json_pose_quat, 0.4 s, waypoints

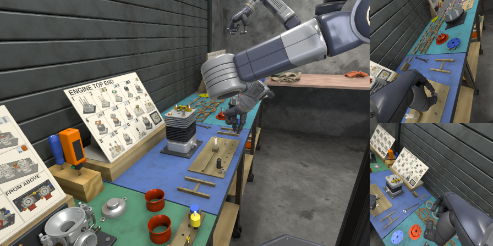R 458 -442 466, -6 17 -98, 94 34 0, 12, tips 17 28 106, 18 66 108, 7 44 74, -10 41 66, -21 39 59. L 379 -133 73, 0 0 -100, -76 65 0, 0, tips 15 -36 124, 16 -59 125, 6 -44 65, -10 -41 58, -22 -41 52. Base. Camera 231 735 457, 39 -84 -37, -91 -41 -4
{"right": {"position": [0.458, -0.442, 0.466], "rotation": [0.072, -0.574, -0.814, -0.051], "gripper": 0.012, "thumb": [0.017, 0.028, 0.106], "index": [0.018, 0.066, 0.108], "middle": [0.007, 0.044, 0.074], "ring": [-0.010, 0.041, 0.066], "little": [-0.021, 0.039, 0.059]}, "left": {"position": [0.379, -0.133, 0.073], "rotation": [0.000, -0.416, 0.909, -0.002], "gripper": 0.000, "thumb": [0.015, -0.036, 0.124], "index": [0.016, -0.059, 0.125], "middle": [0.006, -0.044, 0.065], "ring": [-0.010, -0.041, 0.058], "little": [-0.022, -0.041, 0.052]}, "base": [0.000, 0.000, 0.000]}

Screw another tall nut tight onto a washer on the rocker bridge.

{"right": {"rotation": [0.071, -0.576, -0.813, -0.047], "gripper": 0.013, "thumb": [0.018, 0.027, 0.107], "index": [0.017, 0.067, 0.108]}, "left": {"position": [0.438, -0.118, 0.143], "rotation": [0.000, -0.410, 0.912, -0.001], "thumb": [0.016, -0.050, 0.119], "index": [0.018, -0.046, 0.120], "middle": [0.006, -0.045, 0.062], "ring": [-0.010, -0.042, 0.056], "little": [-0.022, -0.042, 0.051]}}
